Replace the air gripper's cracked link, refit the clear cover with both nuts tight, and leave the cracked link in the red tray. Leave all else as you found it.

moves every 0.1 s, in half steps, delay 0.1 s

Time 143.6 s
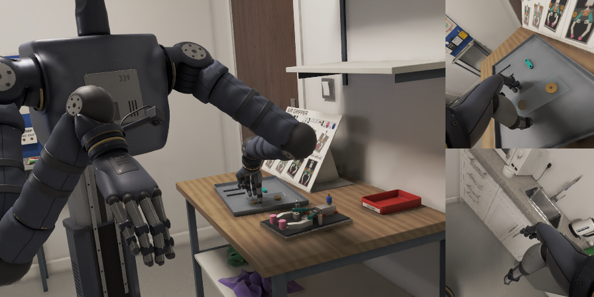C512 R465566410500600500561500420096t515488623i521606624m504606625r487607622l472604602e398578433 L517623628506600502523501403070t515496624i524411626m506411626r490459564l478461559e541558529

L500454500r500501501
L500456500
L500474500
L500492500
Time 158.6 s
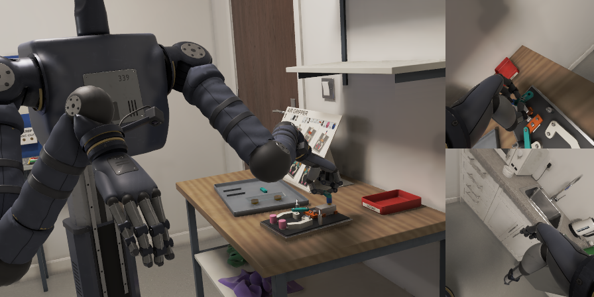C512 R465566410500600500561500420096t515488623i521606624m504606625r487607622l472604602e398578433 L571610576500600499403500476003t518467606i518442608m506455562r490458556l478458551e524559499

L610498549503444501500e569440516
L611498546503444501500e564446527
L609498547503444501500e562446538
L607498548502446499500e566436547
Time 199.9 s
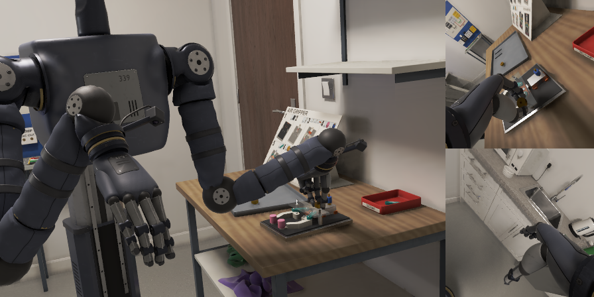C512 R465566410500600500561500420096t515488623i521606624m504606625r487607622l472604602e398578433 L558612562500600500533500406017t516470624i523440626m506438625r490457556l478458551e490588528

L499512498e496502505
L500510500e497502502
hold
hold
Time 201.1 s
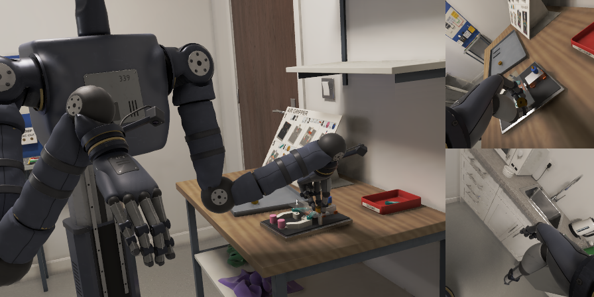C512 R466566409500600500561500420096t515488623i521606624m504606625r487607622l472604602e398578433 L558614561500600500530500405017t516471624i523440626m506438625r490457556l478458551e488589531

L498500501500568500500e442512582
L498500501500588500500t499481493i498510496m500507497e427502614
L498500501500604500500
L498500501500612500500e418476625
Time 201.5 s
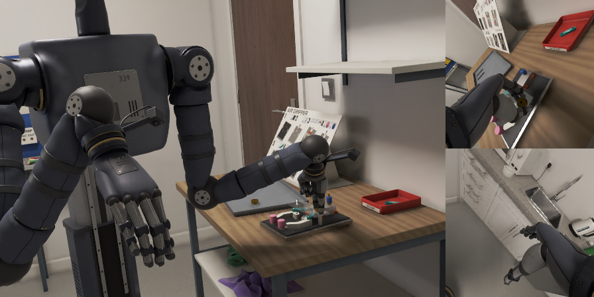C512 R466566409500600500561500420096t515488623i521606624m504606625r487607622l472604602e398578433 L558614561500600500472500404017t517471624i523440626m506438625r490457556l478458551e473589554

L497500502500614500500
L497500502500614500500e439444642
L498500501499612498500
L498500501499612498500t497482494
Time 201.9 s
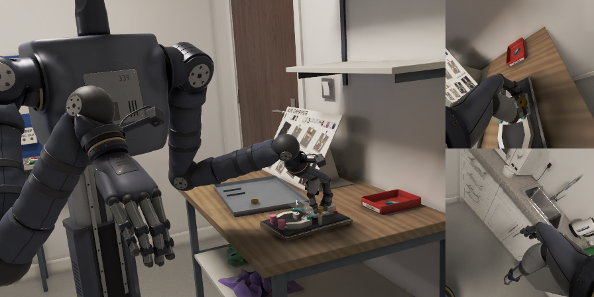C512 R465566409500600500561500420096t515488623i521606624m504606625r487607622l472604602e398578433 L558614561500600501415500447017t517470624i523439625m506438625r490457556l478458551e463583575

L497500502500612500500e508388647
L497500502500608500500
L498500504498604501500e568358626
L498500504497592499500
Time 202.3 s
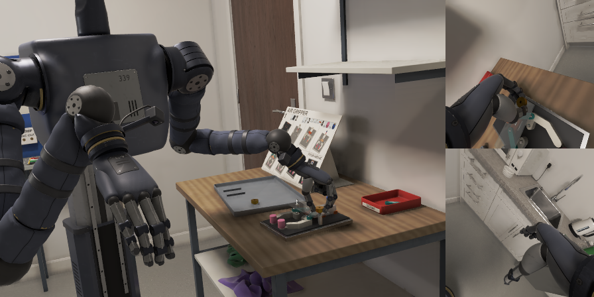C512 R465566410500600500561500420096t515488623i521606624m504606625r487607622l472604602e398578433 L558614561500600501404500526017t515470624i523439626m506437625r490457556l478458551e465560606

L499500503497576499500t500483495m500510497e585388561
L499500503500568500500e564438527
L501500504503572501500e542498498
L501500504500580500500e526546478
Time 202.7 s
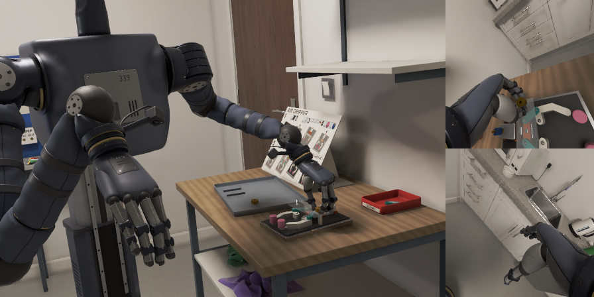C512 R466566410500600500561500420096t515488623i521606624m504606625r487607622l472604602e398578433 L558614561500600500436500577017t514470624i523439625m506437626r490457556l478458551e481538620

L502500503498586501500e530568465
L501500502500596500500e554560461
L501500502500606500500
L501502502500612500500
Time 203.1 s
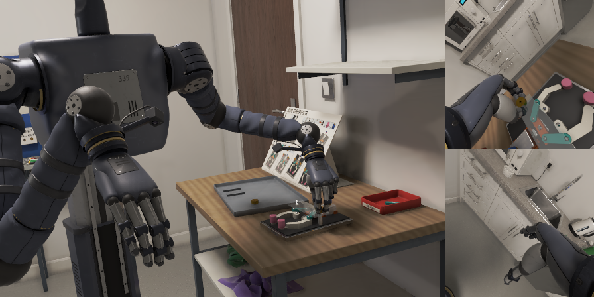C512 R465566410500600500561500420096t515488623i521606624m504606625r487607622l472604602e398578433 L558614561501600500504500600017t514470624i523439625m506437626r490457556l478458551e494549613

L501500502501612502500
L500500500501612502500
L502500499501612502500e601462468
L502500499500612500500e599446467
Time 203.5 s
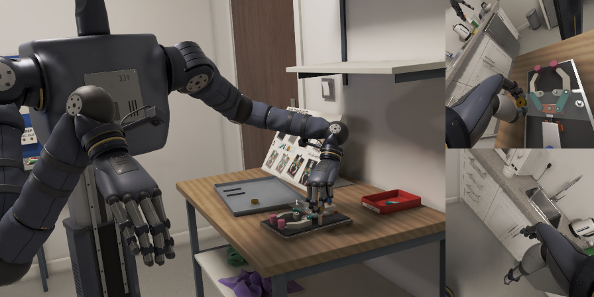C512 R466566410500600500561500420096t515488623i521606624m504606625r487607622l472604602e398578433 L558614562501600500570500572017t514470624i523440625m506437626r490457556l478458551e511544609

L500500500500610500500
L500500500500598500500
L499500498502582499500
L499500498502562499500
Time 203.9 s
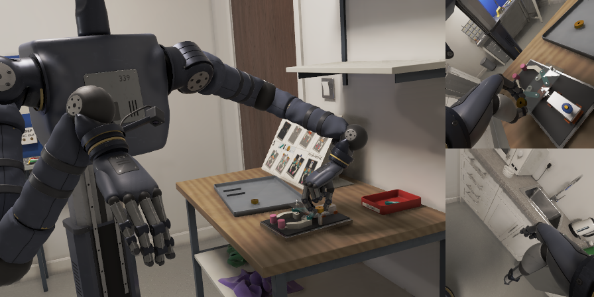C512 R466566410500600500561500420096t515488623i521606624m504606625r487607622l472604602e398578433 L558614562500600500600500500017t514471624i523440625m506438625r490457556l478458551e528534602

L499500498501546502500t500485495i499507498m500507497
L499500498500530500500t500494498i500503499m500502499
L499500498500518500500t500501500i500499500m500499500
L499500498500500500500t500502500i500498500m500498500
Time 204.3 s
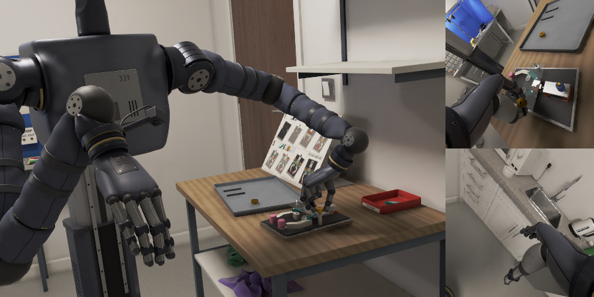C512 R466566410500600500561500420096t515488623i521606624m504606625r487607622l472604602e398578433 L558614562500600500593500464018t515471624i523440625m506438625r490457556l478458551e533531599

L499498498500482500500t499502500i499497500m500496500
L500498500500454500500t499503500i500496500m500496500
L500498500500430500500t499510500i500486500m500489500r500500503l500500502
L500498500500410500500t500509500i501487500m500489500r500502506l500501503e454526529
